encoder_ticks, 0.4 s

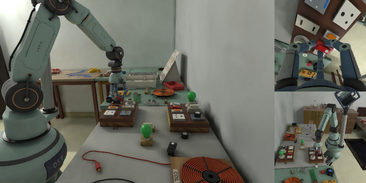R joints -51 16 114 -9 46 -123, 267 332 112, 0 0 -100, -100 2 0, 29, tips 0 -21 146, 20 11 146, -20 11 146. Torso joints 280. Base. Camera 498 -531 416, -13 95 -29, 99 12 -5
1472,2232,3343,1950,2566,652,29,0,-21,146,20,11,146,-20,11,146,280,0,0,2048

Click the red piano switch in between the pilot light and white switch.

1437,2260,3355,1948,2530,682,14,0,-13,142,7,5,140,-7,5,140,280,0,0,2048
